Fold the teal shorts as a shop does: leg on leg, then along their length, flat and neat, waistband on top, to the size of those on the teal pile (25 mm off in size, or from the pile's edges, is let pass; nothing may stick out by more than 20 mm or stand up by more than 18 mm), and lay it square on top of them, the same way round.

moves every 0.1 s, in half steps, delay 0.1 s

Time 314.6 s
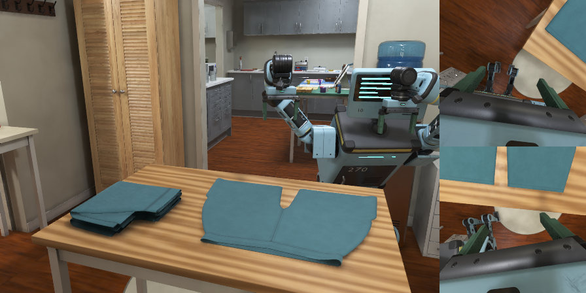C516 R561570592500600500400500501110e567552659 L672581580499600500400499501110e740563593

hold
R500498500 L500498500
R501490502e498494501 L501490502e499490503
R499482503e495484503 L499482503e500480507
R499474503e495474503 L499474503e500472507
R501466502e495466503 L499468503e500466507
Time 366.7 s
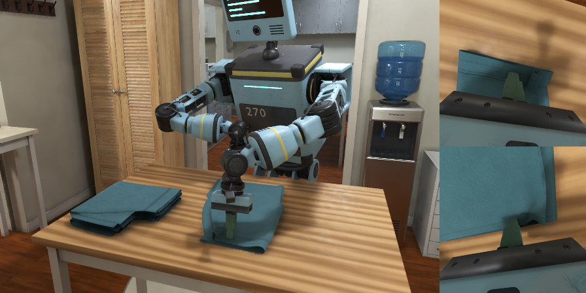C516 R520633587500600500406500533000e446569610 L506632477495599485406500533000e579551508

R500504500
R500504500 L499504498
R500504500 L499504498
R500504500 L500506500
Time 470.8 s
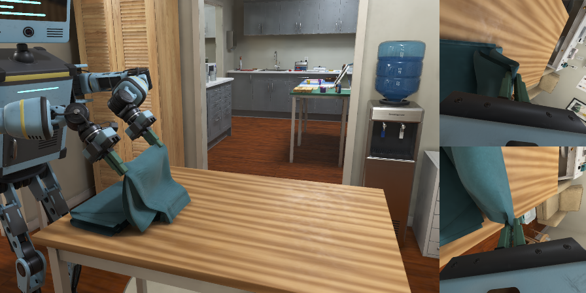C516 R429588495564573478570432477004e320544484 L445586550564574478570432477008e413532638

R469530508 L470530510
R471530507499500498500 L470530510499500498500
R474528507499500498500 L471530507
R472530508499500498500 L473530506499500498500
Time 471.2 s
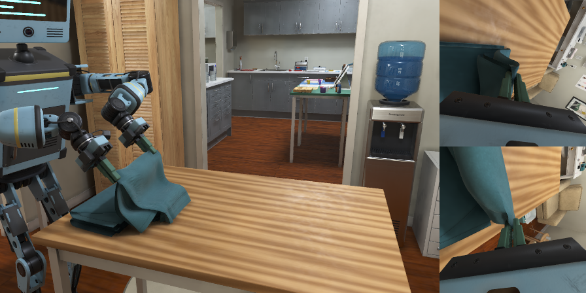C516 R423595497566572478568431477004e315548481 L438592552566572478568431477008e413535639

R474526507499500498500 L474526507
R474526507499500498500 L474526507499500498500
R475524506 L477524508501500497500
R477524505499500498500 L477522505
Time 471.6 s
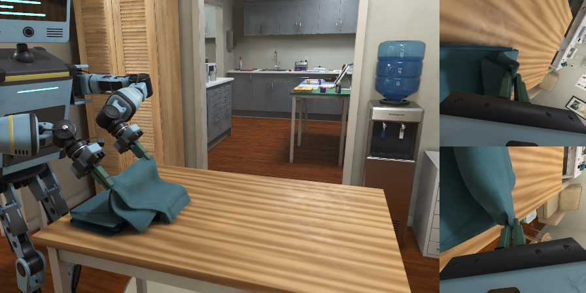C516 R417601498567571477567430477004e310552479 L433598553567571477567430477008e413538639

R480520506e486506493 L480520506499500498500
R480518506499500498500e486504493 L480520506499500498500e501506497
R483516506 L483518506
R486512504499500498500 L486512504499500498500
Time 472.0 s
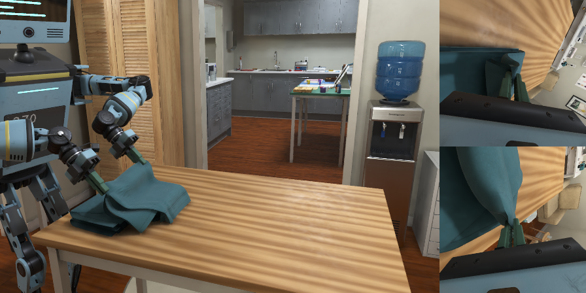C516 R412605500567570477566429477004e307554478 L428603554568570477566429478008e413541638

R491508501 L492510503
L498502501
R500500500
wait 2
R497504502499500498500 L494504502
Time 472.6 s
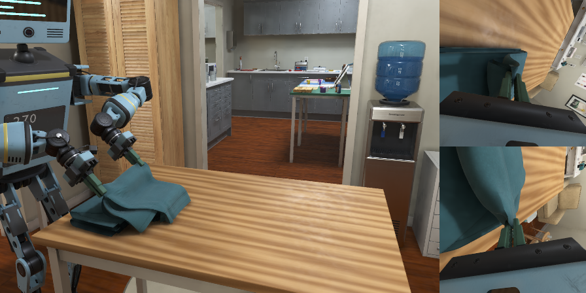C516 R411607500568570477566428478004e306555477 L427604555568570477566428478008e413542638

R491510504501500497500 L491510504
R484516505 L484514505501502497500
R483516506499498498500 L482514505
R480518506 L480516506499500498500
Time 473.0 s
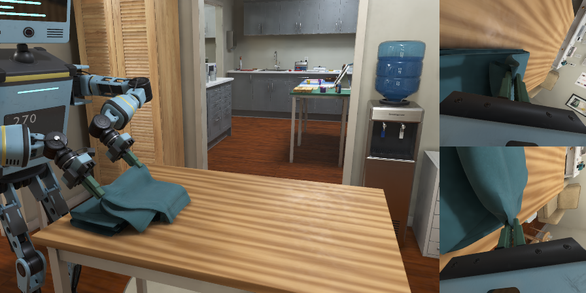C516 R408609501569569477565428477004e304557477 L424606556568569476565428477008e413543637

R478518507499500498500 L478520507
R477520508 L477522508499500498500
R475520509498500497500 L477520508
R474520507 L474520507501500497500
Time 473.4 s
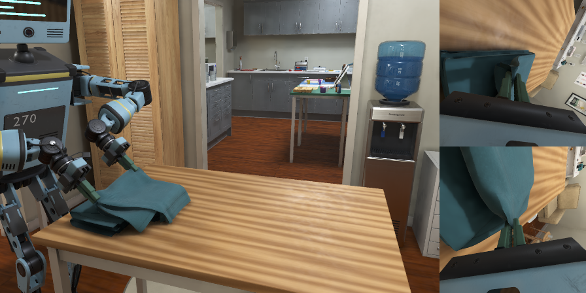C516 R403613503570568477564427478004e301559476 L419611557569568476564427478008e413546637

R472520508499500498500 L472520508501500497500
R472518508499500498500 L472518508498500497500
R470518510499500498500 L472518508
R471516507498500497500 L472518508499500498500
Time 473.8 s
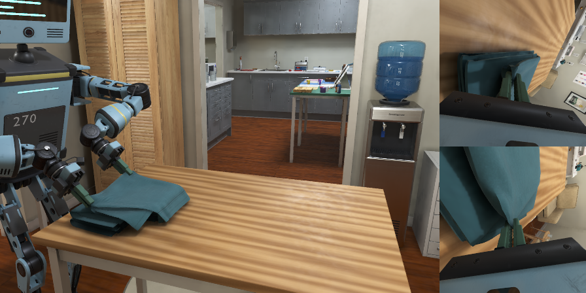C516 R397618505571566476563425479004e296563475 L413615559571566475563425478008e412549635

R472516508 L472516508501500497500
R472514508499500498500 L472514508501500497500
R472512508 L473512510499500498500
R473510510499500498500e486502497 L475510509499500498500e496506491
